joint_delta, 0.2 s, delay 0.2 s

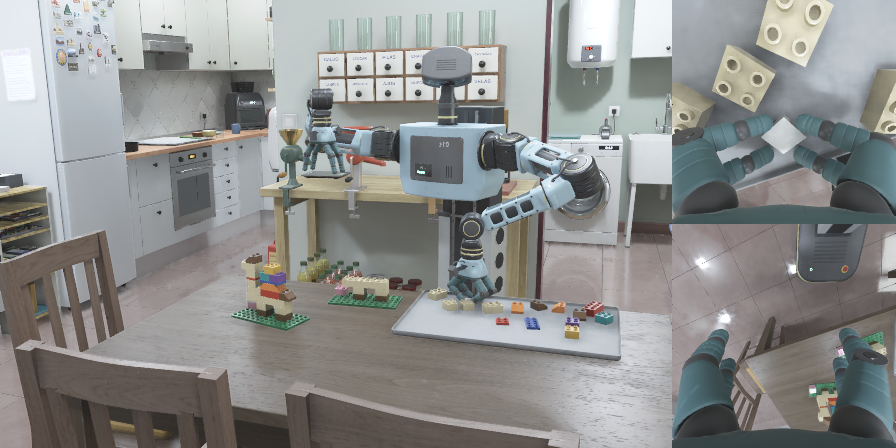R joints 101 89 -65 133 117 -116 -39, 292 -319 334, 0 0 -100, 0 100 0, 112, tips 19 -66 131, 19 66 131, -19 66 131, -19 -66 131. L joints 75 72 -110 127 -117 66 -35, 324 258 -2, -1 0 -100, -12 -99 0, 19, tips 19 18 109, 19 -17 109, -19 -18 109, -19 18 109. Torso joints 655. Camera 1879 1183 609, -72 -66 -21, -67 74 -2

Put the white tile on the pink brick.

R500498500499499500500500t500500500i500500500m500500500r500500500 L495498499496495495505492t500496499i500505500m500505500r500495500
